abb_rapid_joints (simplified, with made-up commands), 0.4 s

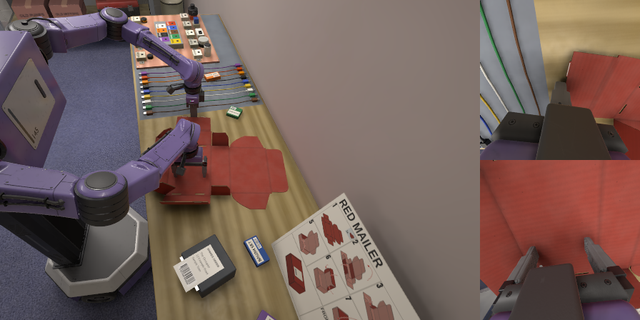R joints 88 18 71 82 -65 -84 3, 515 -40 15, 0 0 -100, 100 -9 0, 93. L joints 79 50 84 87 -68 -89 57, 543 267 18, -1 -4 -100, -10 -99 5, 0. Torso joints 788. Base. Camera 539 -613 832, 16 60 -79, 98 -15 9
T_ROB_R: MoveAbsJ [87.8,18.4,71.4,82.2,-65.2,-83.8,3.5], v10, fine, tool0;
T_ROB_R: g_MoveTo 92.6;
T_ROB_L: MoveAbsJ [79.1,50.4,84.4,87.0,-67.9,-88.8,57.5], v10, fine, tool0;
T_ROB_L: g_MoveTo 0.0;
Set_torso [787.7];
Set_base [0.0,0.0,0.0];

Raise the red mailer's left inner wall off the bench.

T_ROB_R: MoveAbsJ [86.7,18.0,71.0,81.2,-65.8,-83.1,2.5], v20, fine, tool0;
T_ROB_R: g_MoveTo 94.0;
T_ROB_L: MoveAbsJ [78.5,53.9,89.4,85.9,-55.5,-87.2,48.9], v80, fine, tool0;
T_ROB_L: g_MoveTo 2.3;
Set_torso [786.4];
